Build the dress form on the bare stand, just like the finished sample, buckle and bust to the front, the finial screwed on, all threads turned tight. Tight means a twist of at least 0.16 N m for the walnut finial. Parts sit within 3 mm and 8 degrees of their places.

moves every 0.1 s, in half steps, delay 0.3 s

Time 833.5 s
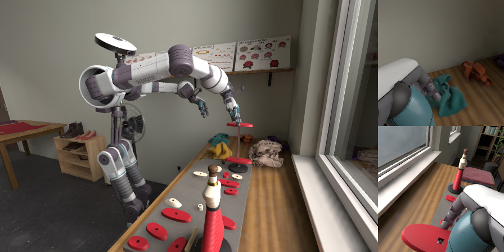C515 R575566505536592485460500408029t522525653i521594654m509556578e491479466 L531567586536592485462500408043t522486653i522399655m509446593e480518679

R500564500
R500576500
R500584500
R498590499
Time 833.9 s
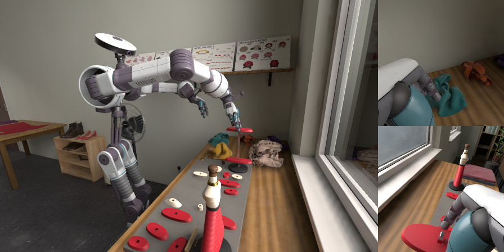C515 R575575505536592484460500408029t522525653i521594654m509556578e492484467 L531567586536592485462500408043t522486653i522399655m509446593e480518679

R497592501
R499590502
R499588502
R500586500e502570510
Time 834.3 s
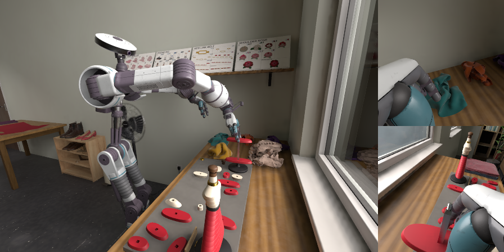C515 R575592505535592484460500408029t522525653i521594654m509556578e494494469 L531567586536592485462500408043t522486653i522399655m509446593e480518679

R500580500e500572504
R497570501
R497556501
R499538502
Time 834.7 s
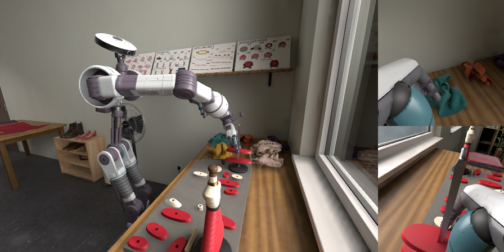C515 R575610505535592484460500408029t522525653i521594654m509556578e495507472 L531567586536592485462500408043t522486653i522399655m509446593e480518679

R499524502
R498512499
hold
hold
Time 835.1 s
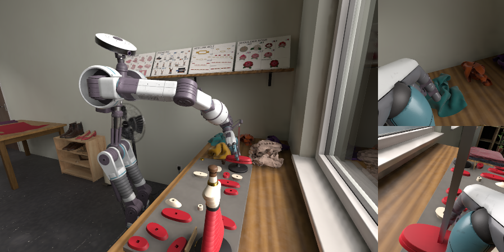C515 R575621505536592484460500408029t522525653i521594654m509556578e495516474 L532567586536592485462500408043t522486653i522399655m509446593e480518679

R500504500
Rt501513498i502487498
Rt500504500i500495500
R500502500t500499500i500501500
R500502500500502500500
R500498500
R495488502t500499500i500501500
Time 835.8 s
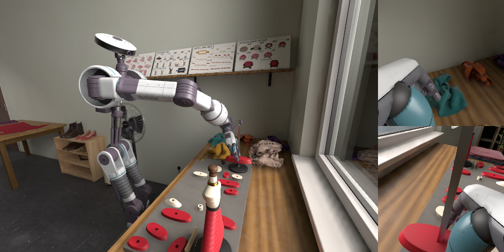C515 R575621505536592485461500408030t523525653i522595655m509556578e495517474 L531567586536592485462500408043t522486653i522399655m509446593e480518679

R488476503t500497500i500502500
R476466504t499492500i500506500m500499504
R464464501t499494500i500504500m500498508
R449468482i500501500m500499510
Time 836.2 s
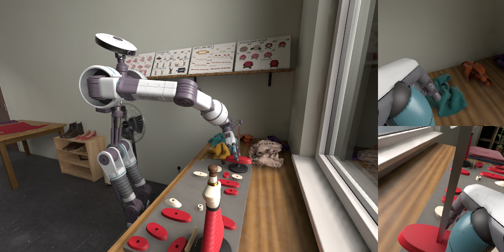C515 R574620506536592484460500408033t523523653i521596654m509556578e495517474 L532567586536592485462500408043t522486653i522399655m509446593e480518679

R436480458m500500509
R429492435m500500506
R428500419
R430506409m500500502
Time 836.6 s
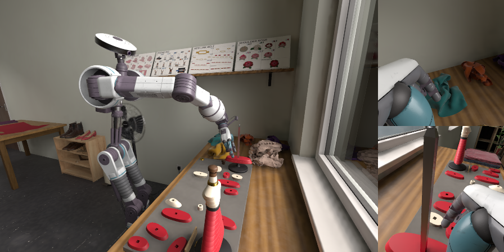C515 R565613504536592484460500408040t522517653i521600654m509554588e494510467 L531567586536592485462500408043t522486653i522399655m509446593e480518679

R437510404
R445514403
R448516400
R451514399e456484421
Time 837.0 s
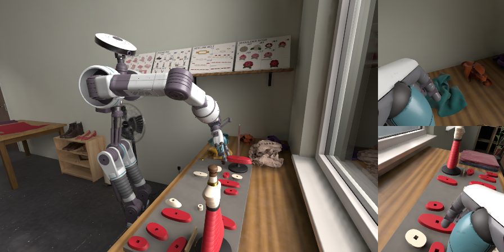C515 R551613488537592484460500408040t522516653i521600655m509554592e488505449 L531567586536592485462500408043t522486653i522399655m509446593e480518679

R454512396e450488419
R456512397e437514408
R457514395499500502500e431522407
R457514395e430514415
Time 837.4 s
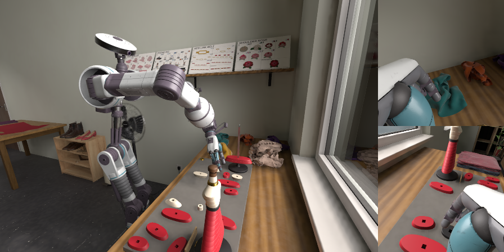C515 R541616468536592484460500408040t522516653i521600655m509554593e479503432 L531567586536592485462500408043t522486653i522399655m509446593e480518679

R458510398e422518416
R453514400500500500500e417520418
R448514400e410524419
R445510403e406522424
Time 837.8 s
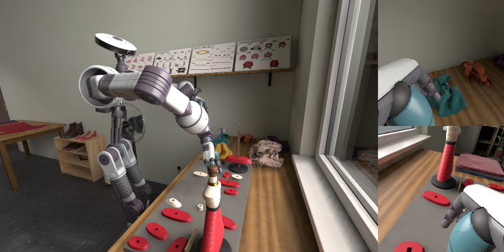C515 R532619446536592485460500408040t522516653i521600654m509554593e466505414 L531567586536592485462500408043t522486653i522399655m509446593e480518679

R437514405
R428516415
R423514424e398518440
R414516435e393522445
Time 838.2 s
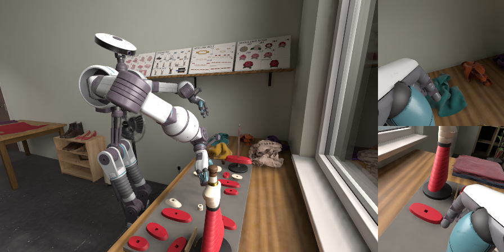C515 R521621426535592485460500408040t522516653i521600655m509554593e448510398 L531567586536592485462500408043t522486653i522399655m509446593e480518679

R403520443e401516453
R401522457e412504462
R399530470e411518469
R413528483500500500500e421524476
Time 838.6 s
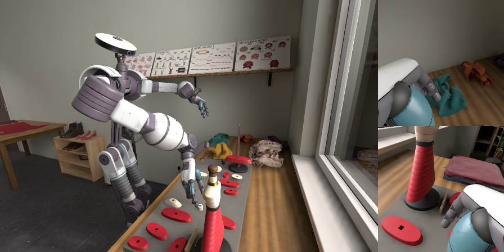C515 R505625411536592485460500408040t522516653i521600654m509554593e428513386 L531567586536592485462500408043t522486653i522399655m509446593e480518679

R426528493
R450526503
R471518504
R489512504
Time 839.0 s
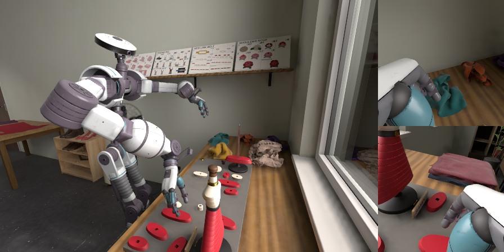C515 R486630405536592485460500408040t522516653i521600654m509554593e410516379 L531567586536592485462500408043t522486653i522399655m509446593e480518679

hold
hold
R500500500
R499502502t500502500i500498500
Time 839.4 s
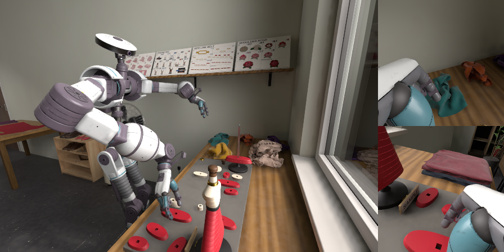C515 R480633406536592484461500408040t522516653i521600654m509554593e406518378 L531567586536592485462500408043t522486653i522399655m509446593e480518679

R499512502t500505500i500495500
R502522501i500495500
R502524501t499504500i500495500
R503518499t499504500i500495500
Ri501495500
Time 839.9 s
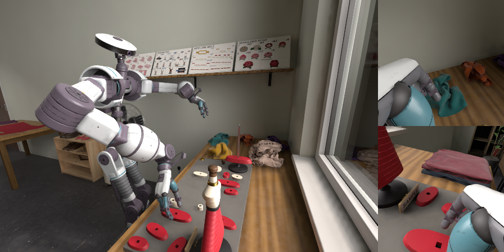C515 R480635406536592485460500408036t522519653i521597655m509554593e407519378 L531567586536592485462500408043t522486653i522399655m509446593e480518679

Rt500503500i500501500
Rt500502500i500498500
Rt500509499i501491499m500500497
Rt501515497i502484497m500499496
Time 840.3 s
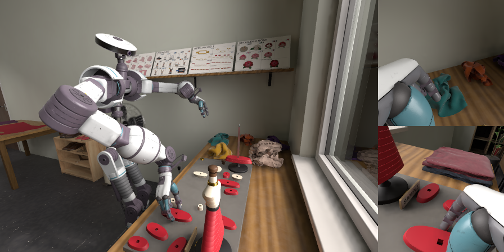C515 R480637406536592485461500408031t521522653i522592655m509554593e408520379 L531567586536592485462500408043t522486653i522399655m509446593e480518679

Rt501518497i502483497m500500496
R499502497t501520497i502483497m500500496
Rt501519497m500500496
Rm500500496
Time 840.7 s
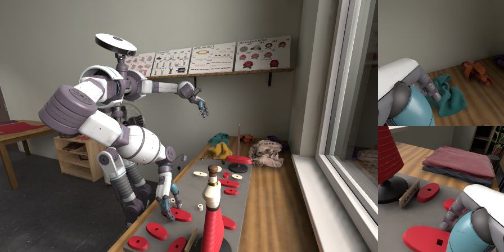C515 R480637407536592485461501408029t522523653i522590654m509554590e408520379 L531567586536592485462500408043t522486653i522399655m509446593e480518679

Rm500500496
R501500498
R499490497m500500496
R502476501
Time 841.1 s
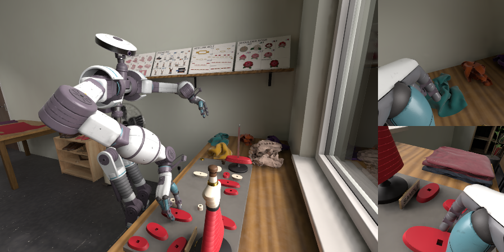C515 R480637406536592485461501408029t522523653i522589655m509554584e408520379 L531567586536592485462500408043t522486653i522399655m509446593e480518679

R509460509
R519452520m500502498
R538444536e530482507
R556438551e551482513
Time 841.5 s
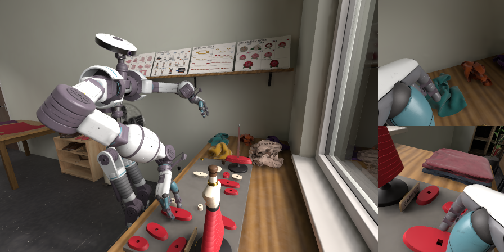C515 R480635406536592485460500408028t521523653i522590655m509554580e407519379 L531567586536592485462500408043t522486653i522399655m509446593e481518679

R569434560e566482520
R572438563e575486525
R578434564
R577436566
